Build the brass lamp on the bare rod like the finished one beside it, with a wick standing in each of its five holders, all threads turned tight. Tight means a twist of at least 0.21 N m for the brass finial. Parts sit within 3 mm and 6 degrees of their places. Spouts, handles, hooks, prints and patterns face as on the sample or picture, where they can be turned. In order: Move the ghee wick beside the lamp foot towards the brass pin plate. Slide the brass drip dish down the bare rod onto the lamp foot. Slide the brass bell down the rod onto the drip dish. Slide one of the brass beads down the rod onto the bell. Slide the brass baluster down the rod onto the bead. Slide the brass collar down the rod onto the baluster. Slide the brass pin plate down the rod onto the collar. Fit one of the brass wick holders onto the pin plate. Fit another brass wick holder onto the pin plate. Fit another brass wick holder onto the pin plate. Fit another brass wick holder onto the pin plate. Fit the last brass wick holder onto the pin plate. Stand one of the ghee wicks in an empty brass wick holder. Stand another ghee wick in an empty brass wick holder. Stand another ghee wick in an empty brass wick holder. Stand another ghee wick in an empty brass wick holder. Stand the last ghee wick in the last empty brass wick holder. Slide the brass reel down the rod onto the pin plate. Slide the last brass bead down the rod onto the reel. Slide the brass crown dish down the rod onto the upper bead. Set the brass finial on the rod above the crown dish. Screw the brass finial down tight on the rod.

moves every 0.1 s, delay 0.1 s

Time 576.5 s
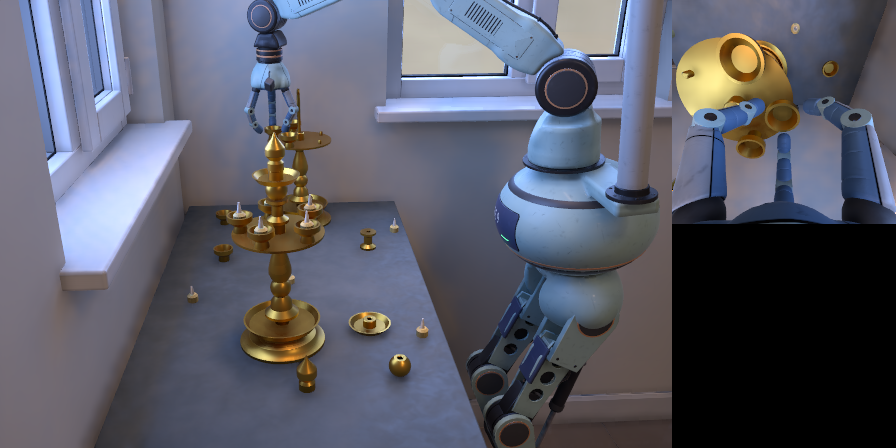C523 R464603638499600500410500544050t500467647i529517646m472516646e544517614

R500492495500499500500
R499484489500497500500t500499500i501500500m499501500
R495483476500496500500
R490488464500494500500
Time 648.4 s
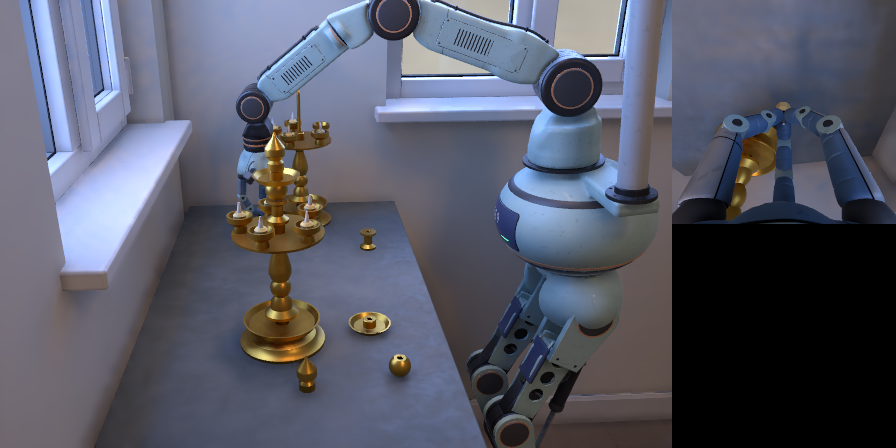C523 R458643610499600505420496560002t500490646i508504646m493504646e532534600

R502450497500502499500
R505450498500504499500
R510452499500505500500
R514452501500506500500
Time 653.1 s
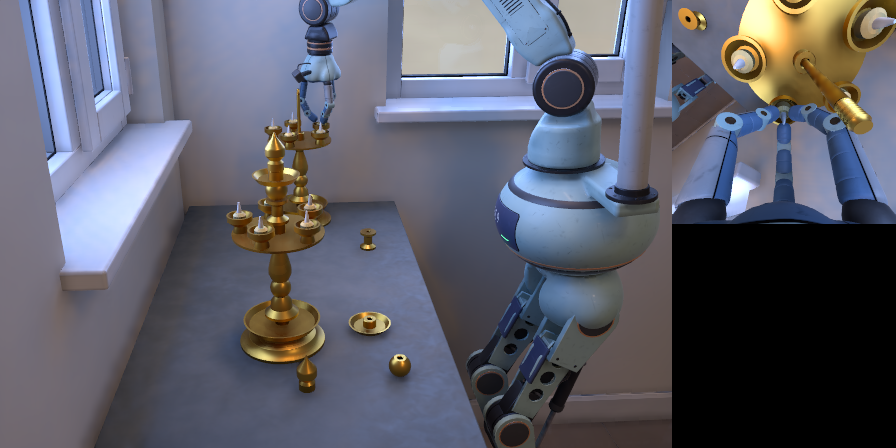C523 R493600647500600504455496589014t500485646i513507646m487508646e563497613

hold
R501490499
R504481496t500493500i506504500m494503500
R511479487500498500500t500484500i514508500m486508500
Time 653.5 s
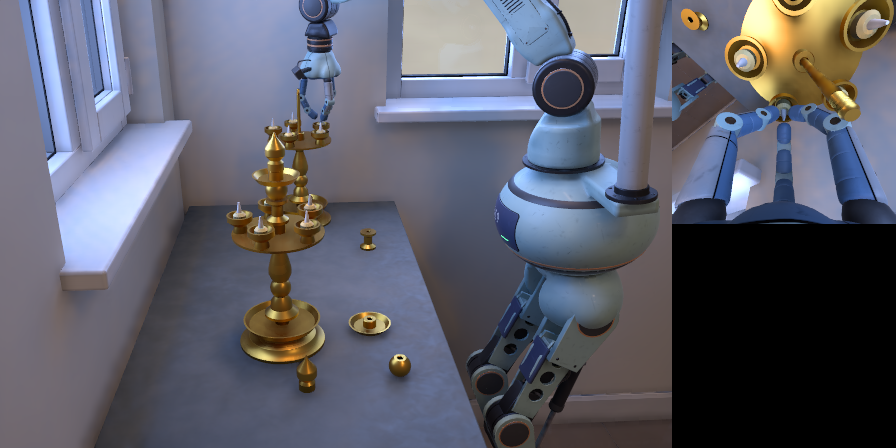C523 R494596646499600504455496589017t500483646i514508646m486508646e565495612

R519483477500495500500
R526493468499491499500
R529505462499488499500
R527518461499485499500
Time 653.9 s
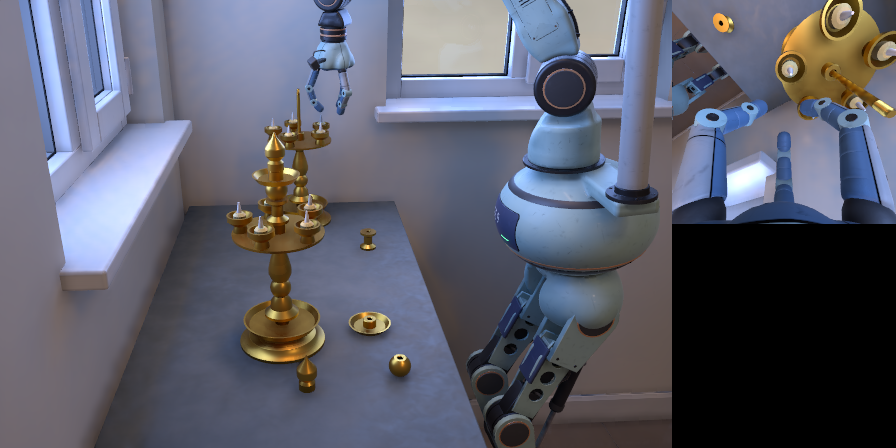C523 R504593633499600503444497583045t500469646i527515646m474515646e575488605

R524528462499484499500
R518536465499483499500
R513539468499482499500
R512543467499482499500
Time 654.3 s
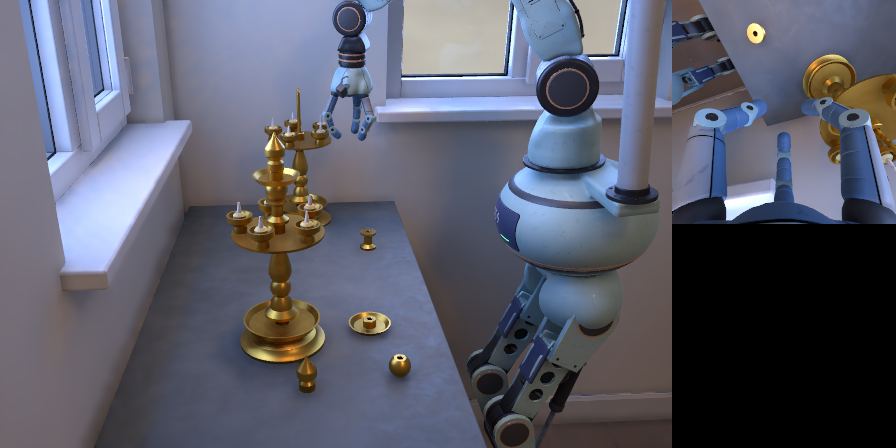C523 R512607618500600503425498566046t500469646i527515646m473515646e575487600

R511543468499483499500
R510543470499483500500
R510544471498483500500
R510545472498485500500
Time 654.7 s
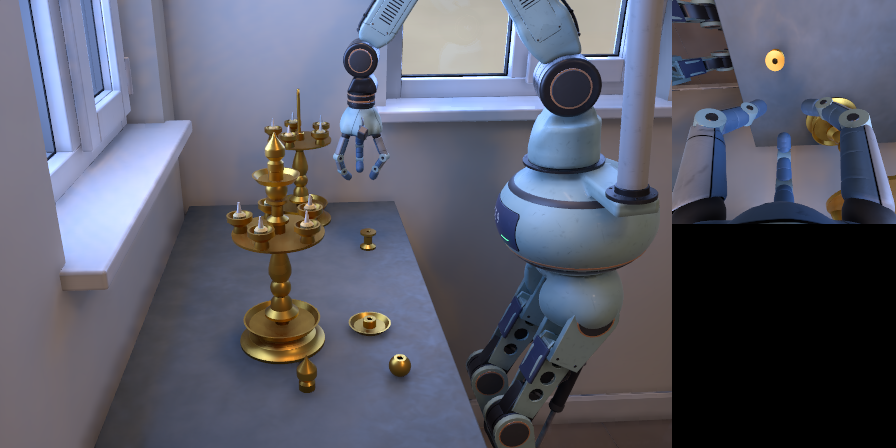C523 R517626604500600502410499544046t500469646i527515646m473515646e566492597

R509544475499487500500
R505537483499490500500
R503529490499494500500
R502517496
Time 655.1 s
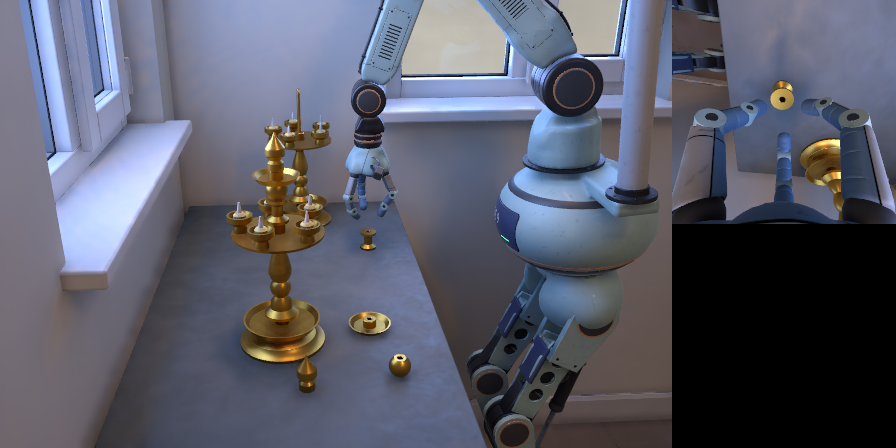C523 R519643596500600501405500530046t500469646i527515646m473515646e555501594

R501507499500499500500
R500501500
hold
hold
R500508501
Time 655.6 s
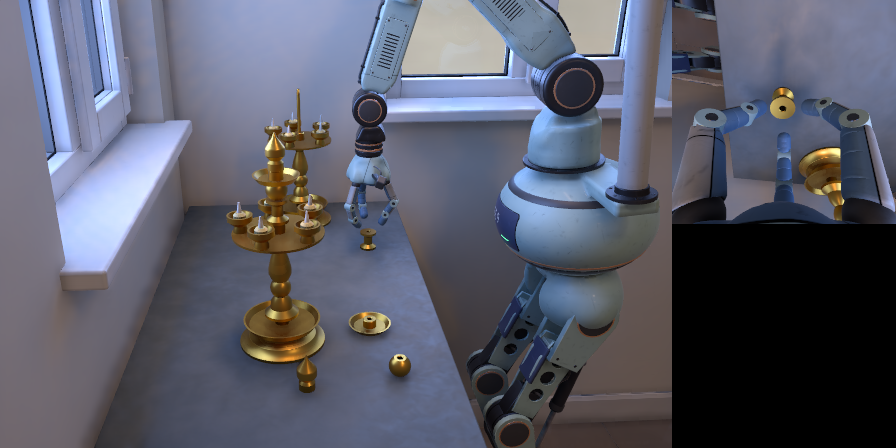C523 R520645596500600501404500529046t500469646i527515646m473515646e553502594

R501517501
R501521501
R500521500
R501518500
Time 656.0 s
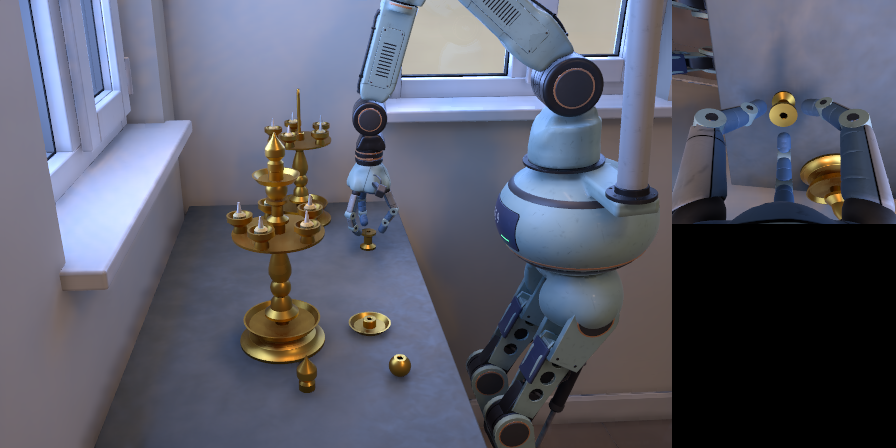C523 R520651596500600501404500529046t500469646i527515646m473515646e549507594

R500514500
R500507500
R500502500
hold
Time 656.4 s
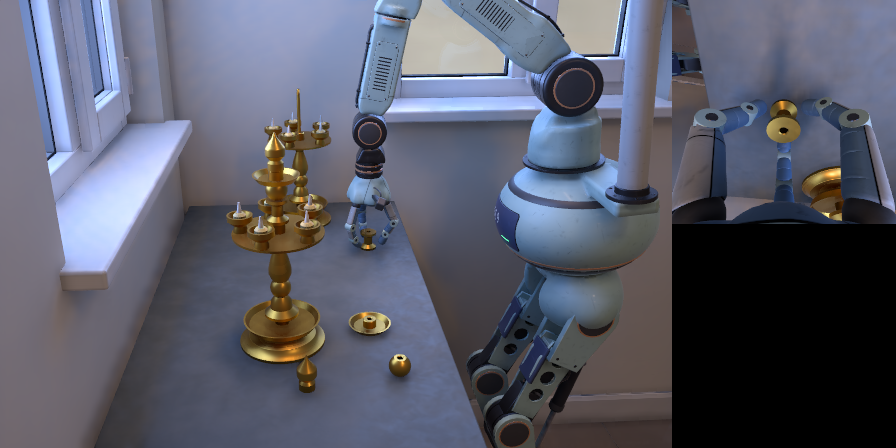C523 R520657596500600501404500529046t500469646i527515646m473515646e545511594

Rt500504500i496498500m504498500
hold
Rt500504500
Rt500504500i496498500m504498500
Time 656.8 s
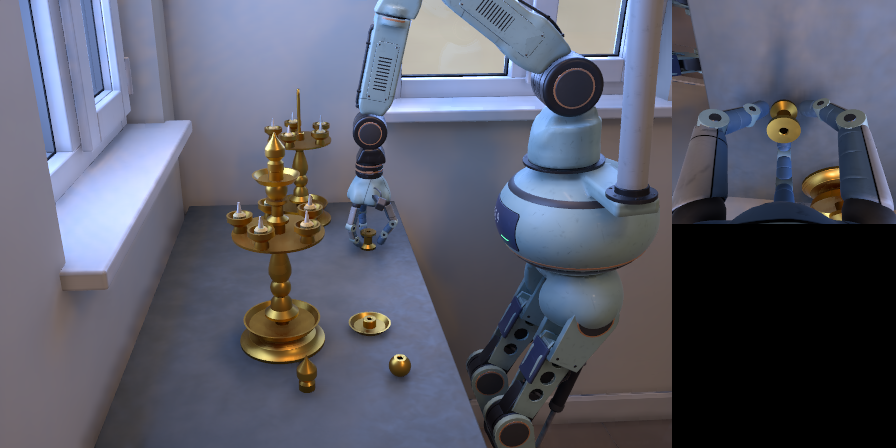C523 R520657596500600501404500529038t500473646i524514646m477514646e545511595

Rt500504500m503498500
Rt500504500i496498500m503498500
Rt500504500i496498500m504498500
Rt500504500i496498500m504498500
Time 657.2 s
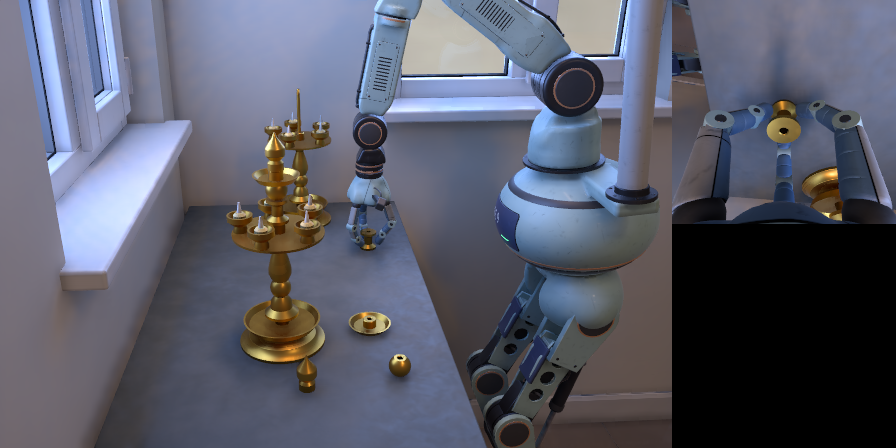C523 R520657596500600501404500529030t500478646i520512646m480512646e545511595

Rt500504500i496498500m504498500
Rt500504500i496498500m504498500
Rt500504500i496498500m504498500
Rt500504500i496498500m501499500
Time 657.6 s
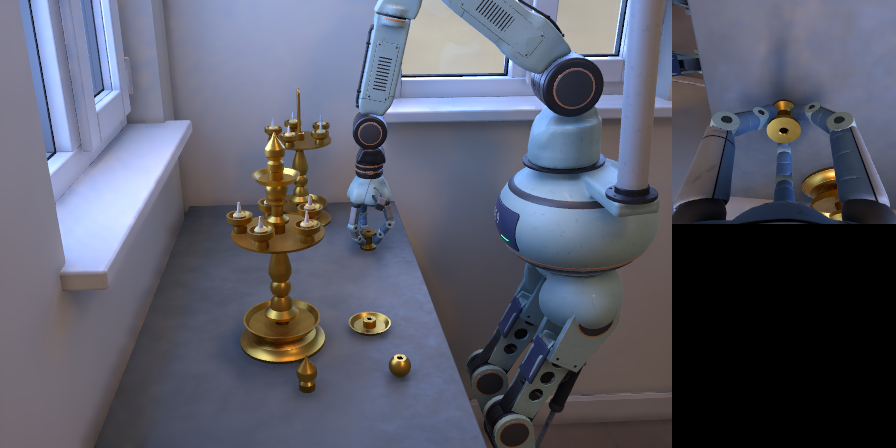C523 R520657596500600501404500529019t500483646i515509646m484510647e545511595

Rt500499500i496498500m499500500
Ri498499500
Rt500504498i496497497m506496497
Rt500509497i492495495m511494495
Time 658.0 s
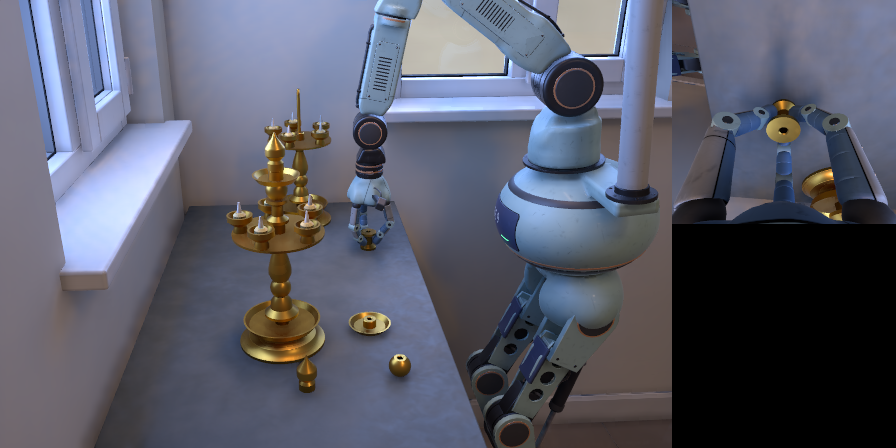C523 R520657596500600501404500529017t500483646i512507646m484509646e545511594

Rt500506498i495497497m507496497
Rt500505498i494497497m507496497
Rt500506498i492496496m509495496
Rt500506497m510494495
Rt500507497
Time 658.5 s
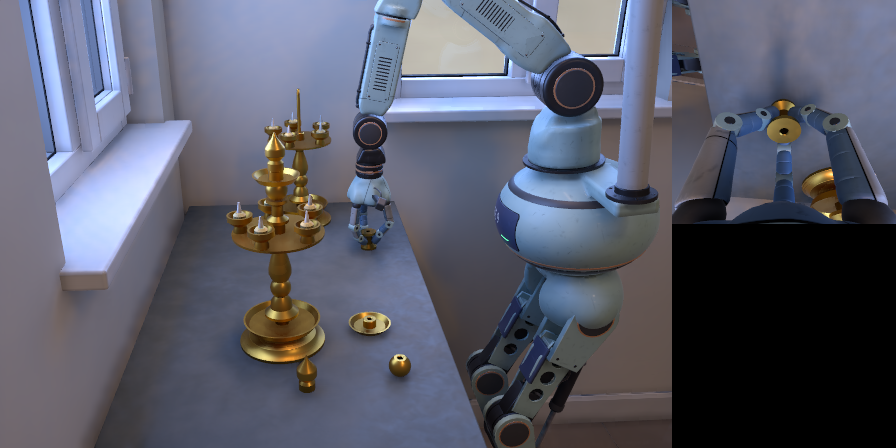C523 R520657596500600501404500529014t500485646i512507646m486509646e545511594

Ri491495495
R500499500m510494495
R500497500i490495495m511494495
R499489502t500507497
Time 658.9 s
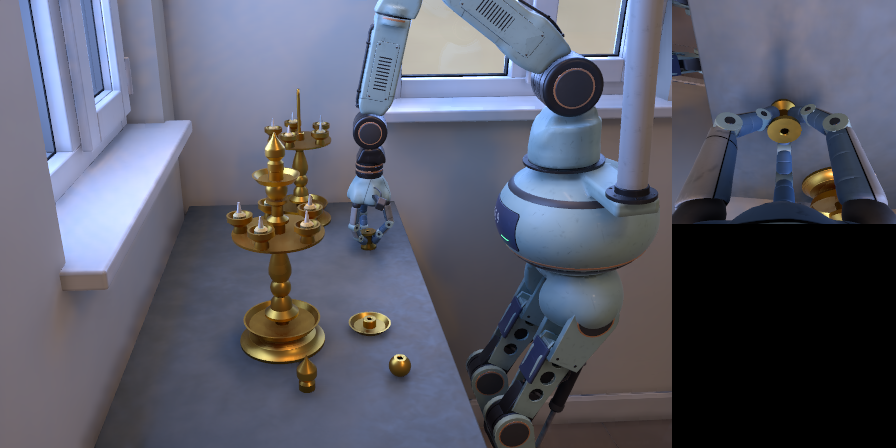C523 R520656596500600501404500529014t500485646i512507646m486509646e546511594

R499479504m511493494
R497467511t500508497m512493494
R496458517i489495494
R494455523500501500500t500509496i488494494m513492493
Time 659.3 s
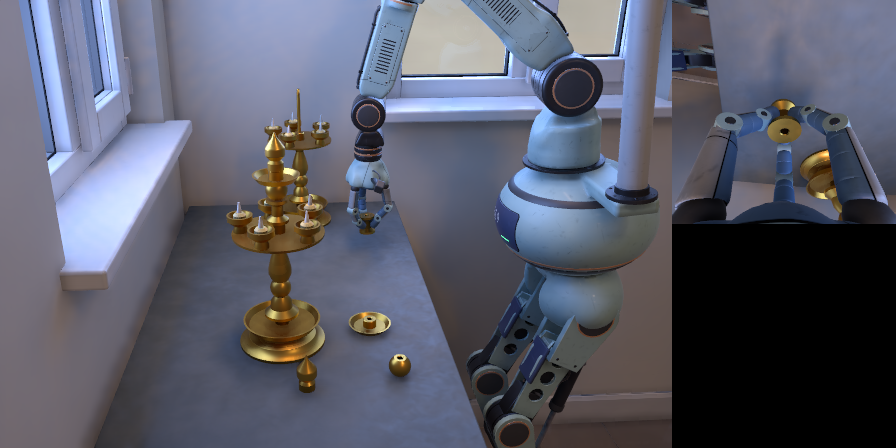C523 R519643601500600500404500529014t500486646i512507646m486509646e555501597

R492456526i488494493m514492492
R491457530
R490458532
R490460533
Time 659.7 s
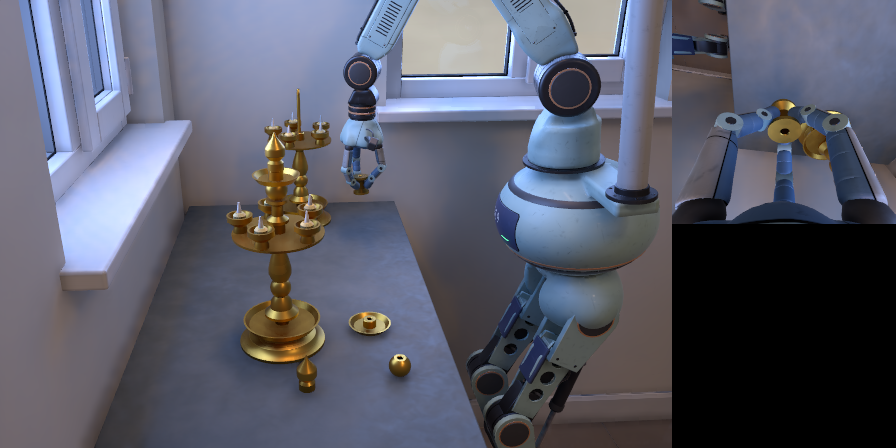C523 R515624613499600500405500530014t500486646i512507646m486509646e566492601

R489461534
R489462533
R488461534
R487462534501501500500
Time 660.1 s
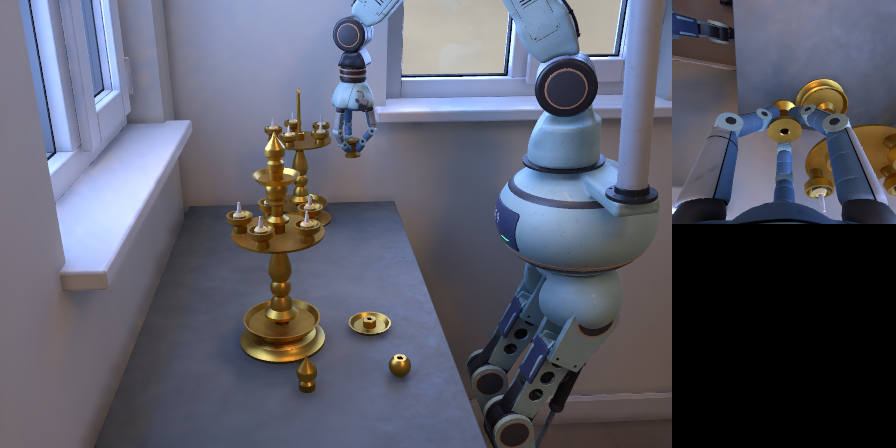C523 R510607628500600500405500530014t500486646i512507646m486509646e573489605

R486462533
R484461532
R482462531
R478462527
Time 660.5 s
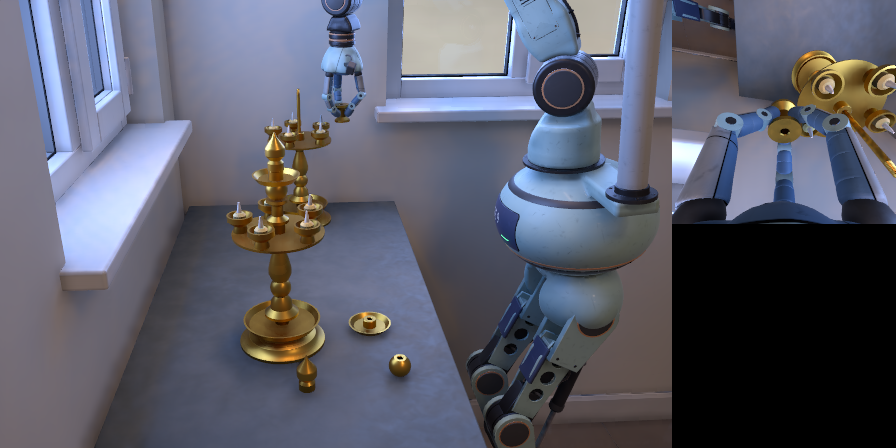C523 R504592640499600500405499531014t500486646i512507646m486509646e574488608

R473462522
R467465512
R464470501500501500500
R468480491
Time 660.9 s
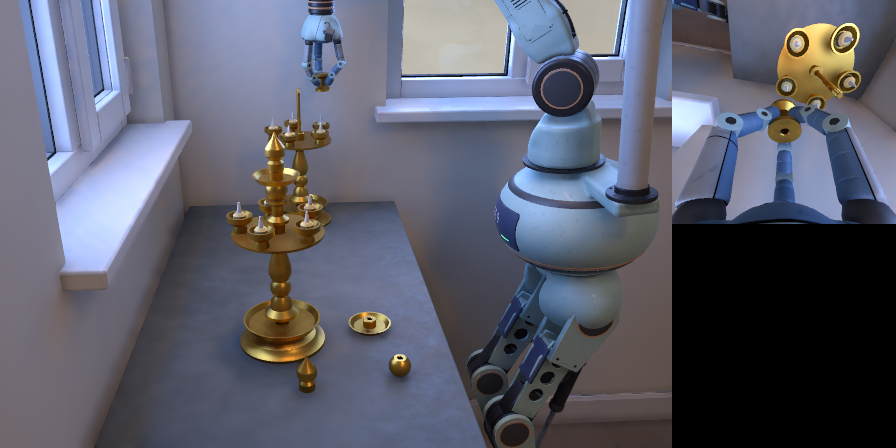C523 R490575647500600500405500531014t500486646i512507646m486509646e567494612

R476491486
R487497489
R496499495
hold
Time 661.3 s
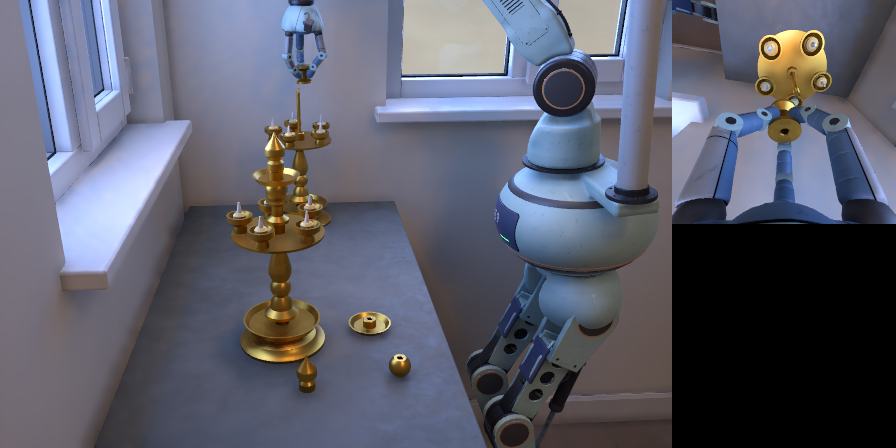C523 R483573643500600500405500531014t500486646i512507646m486509646e563497611

R500500500i488495494m515493492
hold
hold
hold
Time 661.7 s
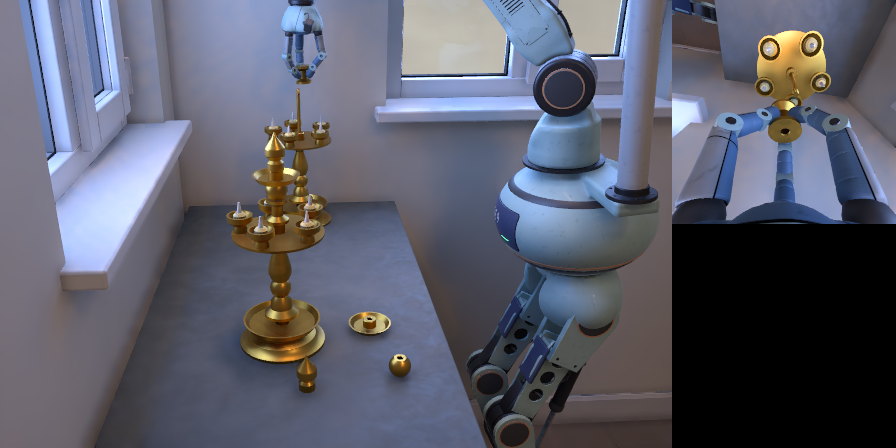C523 R483573643500600500405500531014t500486646i512508646m486510646e563497611

hold
R499500498501500500500
R498500496501500501500
R498499494501500502500
R498499494
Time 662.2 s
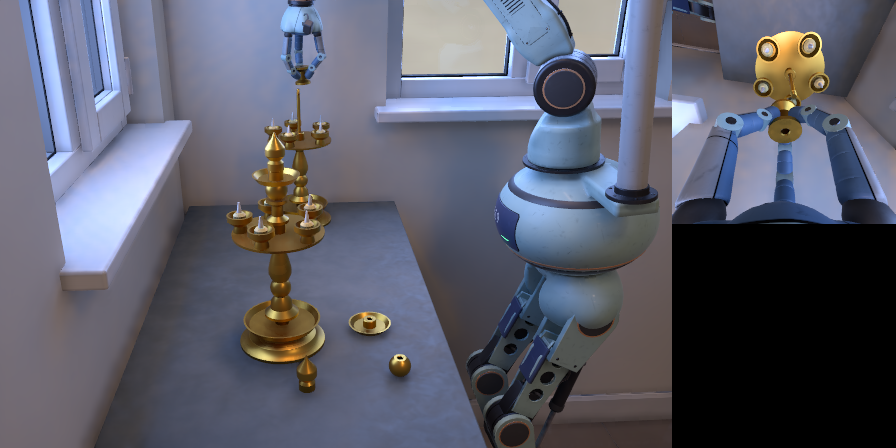C523 R483573642498600501405498531014t500486646i512508646m486510646e564496610

R498499495501500501500
R498500495501500502500
R498499495
R498499495501500501500
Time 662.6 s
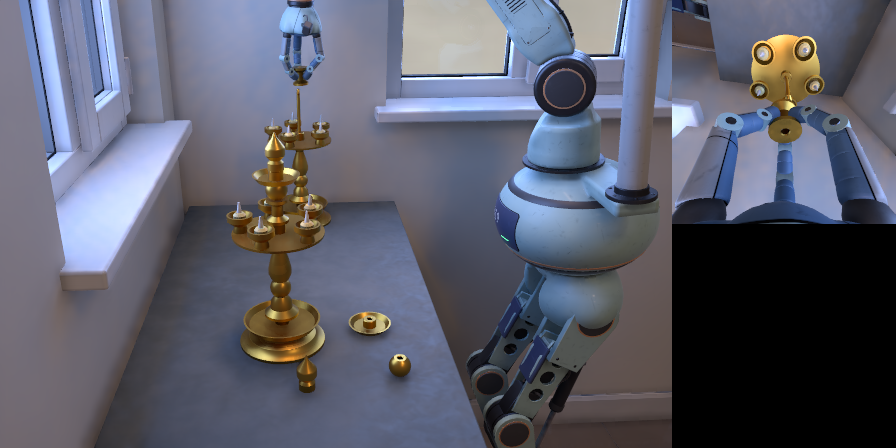C523 R482573639496600502405496531014t500486646i512508646m486510646e564495609

R498500496501500502500
R498500496501500502500
R499501496
R499502496501500501500
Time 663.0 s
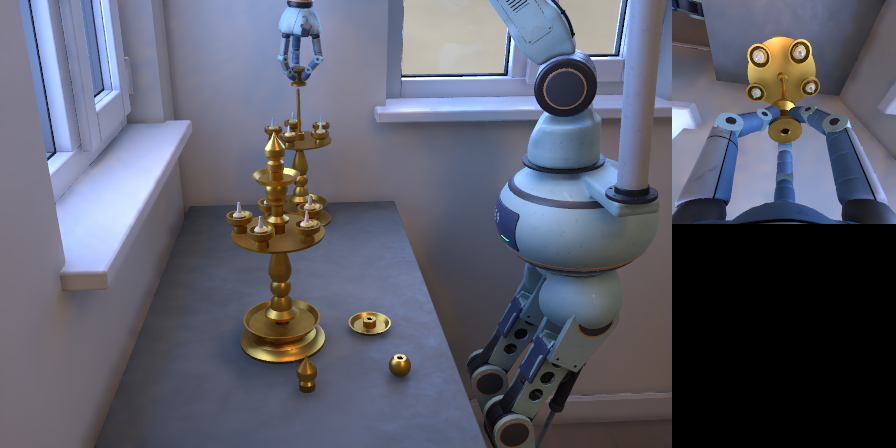C523 R481573638494600504405493531014t500486646i512508646m486510646e565494608

R499503498
R500504499
R500505500
R500505500
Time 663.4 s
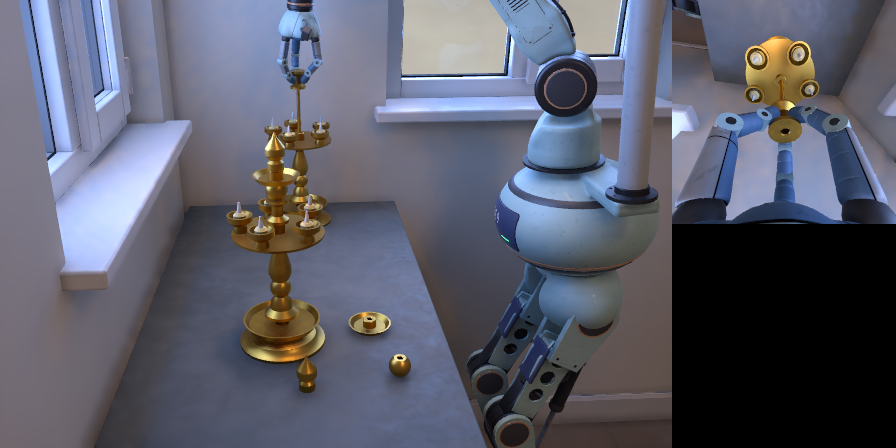C523 R480575637493600505405492531014t500486646i512508646m486510646e565494608

R500505500
R500505500t501508496i488496494m514491492
R500505500
R500504500
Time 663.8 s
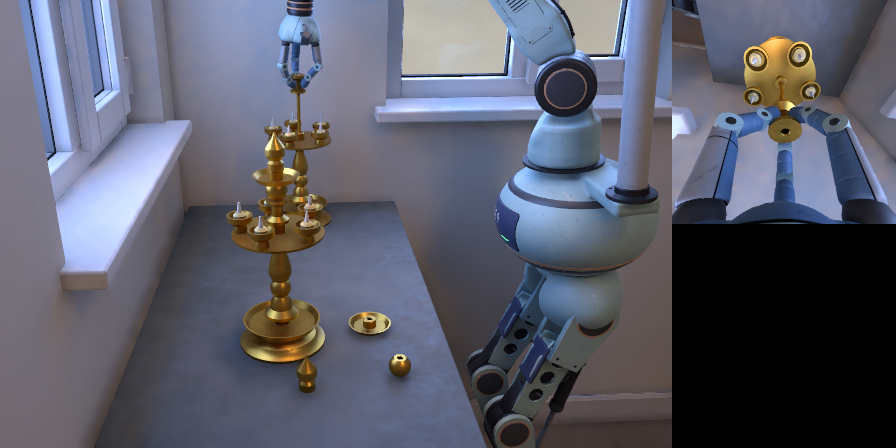C523 R480577637493600505405492531014t500486646i512508646m486509646e565495608

R500502500
hold
hold
R501507500
